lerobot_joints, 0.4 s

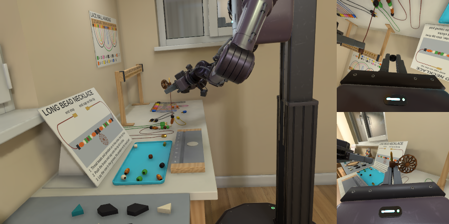R joints -28 49 -15 107 -2 32 -150, 431 -175 216, 71 71 1, 71 -71 -1, 4. L joints 29 36 -92 117 43 -41 44, 429 -45 224, 79 -46 -41, 40 89 -24, 17. Torso joints 836. Base. Camera 305 1141 417, 11 -96 -24, -99 -9 -8
{"right_j1.pos": -28.0, "right_j2.pos": 49.1, "right_j3.pos": -15.5, "right_j4.pos": 106.8, "right_j5.pos": -2.3, "right_j6.pos": 32.4, "right_j7.pos": -149.6, "right_grip.pos": 3, "left_j1.pos": 29.5, "left_j2.pos": 36.2, "left_j3.pos": -92.3, "left_j4.pos": 117.5, "left_j5.pos": 43.0, "left_j6.pos": -40.8, "left_j7.pos": 44.5, "left_grip.pos": 15, "t1.pos": 836.0, "forward.pos": 0.0, "left.pos": 0.0, "turn_left.pos": 0.0}

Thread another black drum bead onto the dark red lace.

{"right_j1.pos": -28.1, "right_j2.pos": 49.2, "right_j3.pos": -15.4, "right_j4.pos": 106.9, "right_j5.pos": -2.3, "right_j6.pos": 32.3, "right_j7.pos": -149.6, "right_grip.pos": 0, "left_j1.pos": 33.3, "left_j2.pos": 25.8, "left_j3.pos": -99.3, "left_j4.pos": 110.7, "left_j5.pos": 50.0, "left_j6.pos": -24.6, "left_j7.pos": 30.4, "left_grip.pos": 9, "t1.pos": 835.1, "forward.pos": -0.1, "left.pos": 0.2, "turn_left.pos": 0.0}
